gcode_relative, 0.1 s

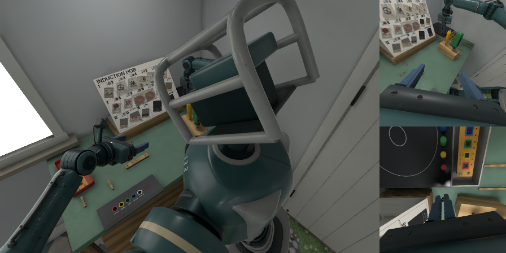R 460 -552 873, 1 1 -100, -99 17 -1, 8. L 377 -6 1025, 7 -86 -50, -100 -9 0, 86. Base. Camera -22 283 1488, 38 -64 -67, -87 -48 -3

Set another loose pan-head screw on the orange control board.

T1 G91 G1 X0.0 Y0.0 Z0.0 A0.0 B0.0 C0.0 S0.0
M100 (base) -3.0 -9.3 -1.0
